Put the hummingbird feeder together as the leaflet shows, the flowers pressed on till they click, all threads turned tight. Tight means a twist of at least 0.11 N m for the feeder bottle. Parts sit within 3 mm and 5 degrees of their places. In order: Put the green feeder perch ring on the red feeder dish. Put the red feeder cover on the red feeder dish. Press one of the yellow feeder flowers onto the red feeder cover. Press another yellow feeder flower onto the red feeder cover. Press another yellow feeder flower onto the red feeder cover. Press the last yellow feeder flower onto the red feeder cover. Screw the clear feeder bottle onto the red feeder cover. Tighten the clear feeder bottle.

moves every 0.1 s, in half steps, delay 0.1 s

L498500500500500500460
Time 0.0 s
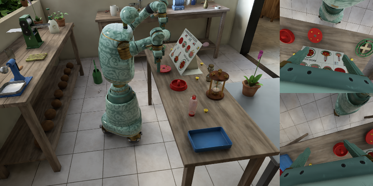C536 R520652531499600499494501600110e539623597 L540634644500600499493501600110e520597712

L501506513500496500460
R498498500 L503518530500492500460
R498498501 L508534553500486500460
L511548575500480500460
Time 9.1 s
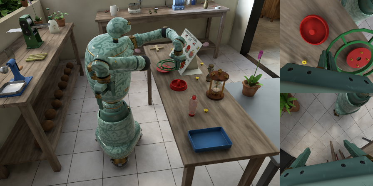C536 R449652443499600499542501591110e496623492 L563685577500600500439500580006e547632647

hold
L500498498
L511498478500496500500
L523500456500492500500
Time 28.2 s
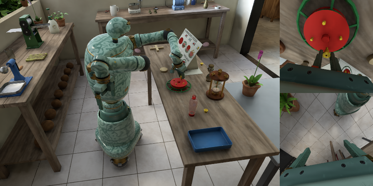C536 R449652443499600499542501591110e496623492 L571696566529594519444500583023e551630626

L498500500
L500496498
L500494498
L500498498
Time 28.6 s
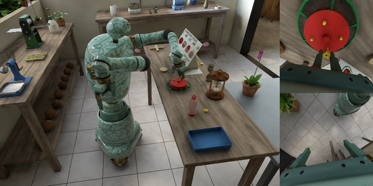C536 R449652443499600500542501591110e496623492 L572696565528594519444500583023e551630626

L498506500
L500512500
L500514502
hold
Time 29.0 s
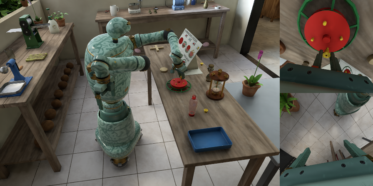C536 R449652443499600499542501591110e496623492 L572696565529594519444500583023e551630625

hold
hold
L500506502
L500498502
L497494503
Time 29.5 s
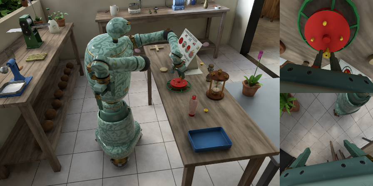C536 R449652443499600500542501591110e496623492 L572696565529594519444500583023e551630625

L496494507
L497500505
L498508501
L500512500
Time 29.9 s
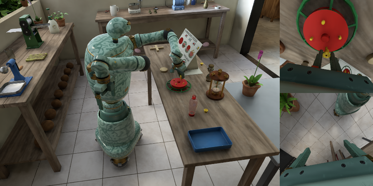C536 R449652443499600499542501591110e496623492 L571696566528594519444500583023e551630626

L500514500
hold
hold
hold
L500506502
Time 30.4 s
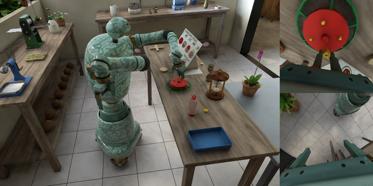C536 R449652443499600500542501591110e496623492 L571696566529594519444500583023e551630626

L500498502
L502496500
L502494499
L500500500e501510502
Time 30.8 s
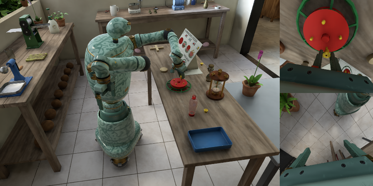C536 R449652443499600500542501591110e496623492 L572696566528594519444500583023e551630626

L500508500e502512500
L500512500
L500514500
hold
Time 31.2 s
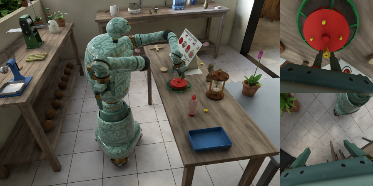C536 R449652443499600499542501591110e496623492 L572696566529594519444500583023e551631626

hold
hold
L500506500
L500498500
L498494500
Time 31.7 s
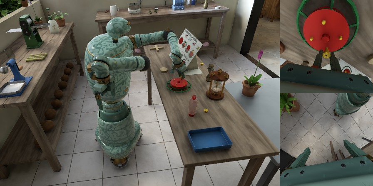C536 R449652443499600500542501591110e496623492 L572696566529594519444500583023e551631626

L494494499
L494500499
L496508499
L498512500
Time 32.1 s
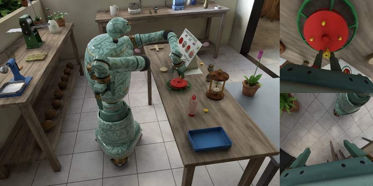C536 R449652443499600500542501591110e496623492 L571696565528594519444500583023e551630626

L498514500
hold
hold
hold
L500504500
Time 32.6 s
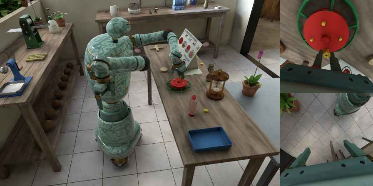C536 R449652443499600499542501591110e496623492 L571696565529594519444501583023e551631626

L500496500
L502494500
L504494501
L504500501
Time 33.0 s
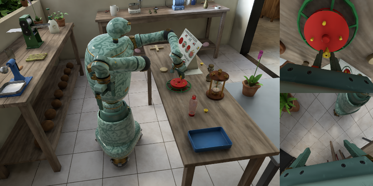C536 R449652443499600500542501591110e496623492 L571696565528594519444500583023e551630626

L502508500
L500512500
L500514502
hold
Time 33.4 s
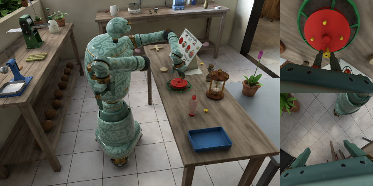C536 R449652443499600499542501591110e496623492 L572696565529594519444500583023e551630626

L500514502
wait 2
L500504502
L498496501
L495494503
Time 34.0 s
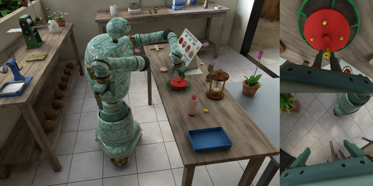C536 R449652443499600500542501591110e496623492 L572696565529594519444500583023e551630625

L491494504
L491500502
L496508501
L500514500
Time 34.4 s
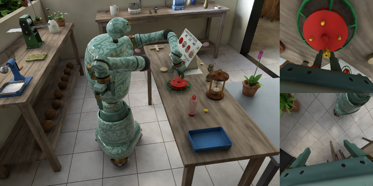C536 R449652443499600499542501591110e496623492 L571696566528594519444500583023e551630626

L500514500
hold
hold
L500506500
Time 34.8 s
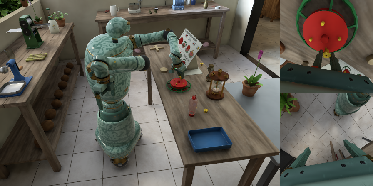C536 R449652443499600499542501591110e496623492 L571696566529594519444501583023e551630626

L500498502
L503494503
L505494503
L503500503
